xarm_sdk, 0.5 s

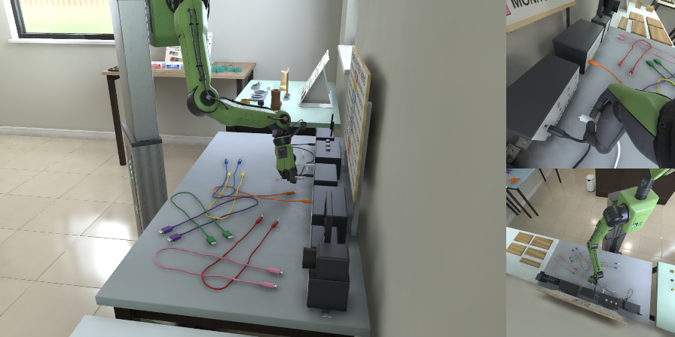R 351 -417 37, 40 7 -92, -54 -79 -29, 0, tips 18 36 106, 18 57 108, 6 45 62, -10 44 55. Base. Camera -325 -1541 663, 38 83 -41, 91 -41 0
arm.set_servo_cartesian([350.9, -417.1, 37.1, -162.3, -16.0, -39.7])
arm.set_gripper_position(0)
arm.move_thumb(17.5, 36.0, 106.3)
arm.move_index(18.5, 56.5, 107.8)
arm.move_middle(6.2, 45.1, 61.6)
arm.move_ring(-10.1, 43.9, 54.7)
base.move(0.0, 0.0, 0.0)

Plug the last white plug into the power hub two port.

arm.set_servo_cartesian([372.7, -431.2, 33.1, -161.9, -16.9, -40.3])
arm.move_thumb(18.5, 43.4, 103.0)
arm.move_index(20.5, 46.6, 101.8)
arm.move_middle(6.2, 45.1, 62.6)
arm.move_ring(-10.1, 42.9, 55.7)
